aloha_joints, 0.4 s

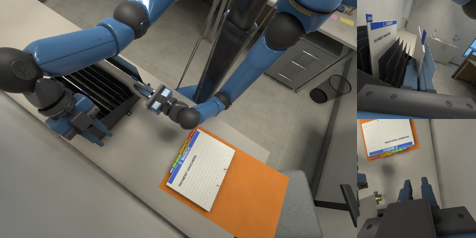R joints -14 82 31 32 -108 -75, 708 62 315, -10 49 -86, 98 19 0, 22. L joints -5 13 116 79 -81 141, 506 -37 249, 17 -98 -5, -97 -17 18, 6. Torso joints 607. Base. Camera 681 260 760, -34 -19 -92, -69 71 11
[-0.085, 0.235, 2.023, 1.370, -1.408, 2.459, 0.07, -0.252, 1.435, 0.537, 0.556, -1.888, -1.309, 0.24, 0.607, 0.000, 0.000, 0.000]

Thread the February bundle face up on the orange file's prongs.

[0.183, 0.200, 2.071, 1.548, -1.611, 2.447, 0.00, -0.252, 1.433, 0.539, 0.557, -1.889, -1.308, 0.24, 0.607, 0.000, 0.000, 0.000]
